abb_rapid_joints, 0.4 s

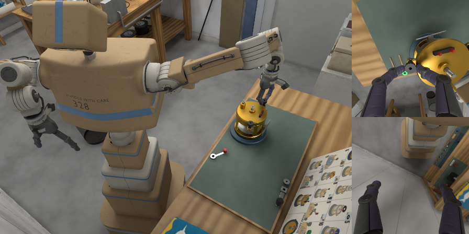R joints 134 13 -95 121 -70 38 114, 265 -101 286, 0 0 -100, 0 100 0, 126, tips 0 -74 146, 0 74 147. L joints -9 116 -144 91 65 25 -124, -148 654 169, 0 0 -100, 79 -62 0, 20, tips 0 19 146, 0 -18 146. Torso joints 486. Base. Camera 727 460 999, -66 -16 -74, -15 98 -8
T_ROB_R: MoveAbsJ [134.3,12.6,-95.2,121.2,-69.6,37.6,113.7], vmax, fine, tool0;
T_ROB_R: g_MoveTo 126.1;
T_ROB_R: Set_thumb [0.0,-74.4,146.1];
T_ROB_R: Set_index [0.0,73.6,146.7];
T_ROB_L: MoveAbsJ [-9.0,116.1,-143.8,91.4,65.0,25.0,-124.3], vmax, fine, tool0;
T_ROB_L: g_MoveTo 20.5;
T_ROB_L: Set_thumb [0.0,19.1,146.2];
T_ROB_L: Set_index [0.0,-18.0,146.0];
Set_torso [485.8];
Set_base [0.0,0.0,0.0];

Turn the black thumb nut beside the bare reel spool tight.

T_ROB_R: MoveAbsJ [134.1,12.7,-95.3,121.5,-69.5,37.4,113.8], vmax, fine, tool0;
T_ROB_L: MoveAbsJ [-5.1,118.9,-142.4,92.3,58.9,27.5,-94.1], vmax, fine, tool0;
T_ROB_L: g_MoveTo 26.7;
T_ROB_L: Set_thumb [0.0,21.4,145.9];
T_ROB_L: Set_index [0.0,-20.7,145.9];
Set_torso [487.1];
Set_base [0.1,0.0,0.0];
